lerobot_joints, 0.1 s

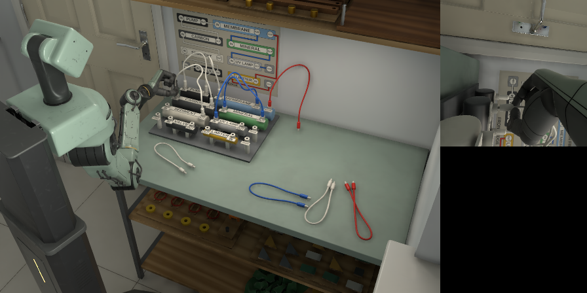R joints -43 28 84 -56 -48 -8, 736 368 116, 79 -46 -42, 60 72 35, 0, tips 21 47 127, 25 65 130, 8 54 75, -14 52 67. Torso joints 532. Base. Camera -413 -946 1249, 55 52 -65, 66 -75 -4
{"j1.pos": -42.7, "j2.pos": 28.2, "j3.pos": 84.5, "j4.pos": -56.1, "j5.pos": -48.3, "j6.pos": -7.5, "grip.pos": 0, "thumb_x.pos": 20.6, "thumb_y.pos": 47.5, "thumb_z.pos": 127.4, "index_x.pos": 24.9, "index_y.pos": 65.0, "index_z.pos": 129.8, "middle_x.pos": 8.5, "middle_y.pos": 54.3, "middle_z.pos": 75.3, "ring_x.pos": -14.2, "ring_y.pos": 51.6, "ring_z.pos": 67.2, "t1.pos": 531.8, "forward.pos": 0.0, "left.pos": 0.0, "turn_left.pos": 0.0}

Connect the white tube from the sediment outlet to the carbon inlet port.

{"j1.pos": -42.7, "j2.pos": 28.2, "j3.pos": 83.5, "j4.pos": -56.3, "j5.pos": -48.5, "j6.pos": -7.9, "grip.pos": 0, "thumb_x.pos": 26.1, "thumb_y.pos": 69.0, "thumb_z.pos": 113.8, "index_x.pos": 30.5, "index_y.pos": 40.9, "index_z.pos": 114.5, "middle_x.pos": 8.5, "middle_y.pos": 53.6, "middle_z.pos": 74.9, "ring_x.pos": -14.2, "ring_y.pos": 51.6, "ring_z.pos": 67.3, "t1.pos": 530.5, "forward.pos": 0.0, "left.pos": 0.0, "turn_left.pos": 0.0}
